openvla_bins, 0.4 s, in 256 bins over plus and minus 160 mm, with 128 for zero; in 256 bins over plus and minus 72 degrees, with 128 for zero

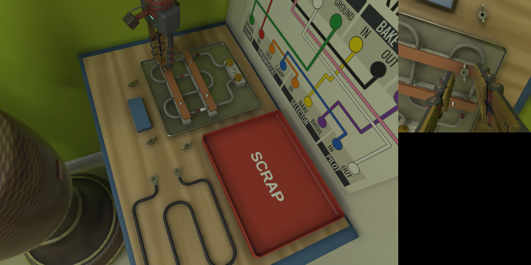R -100 -218 717, -6 44 90, -67 -69 29, 33. Camera 651, 7 -44 -89

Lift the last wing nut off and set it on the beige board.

127 134 140 128 128 128 64
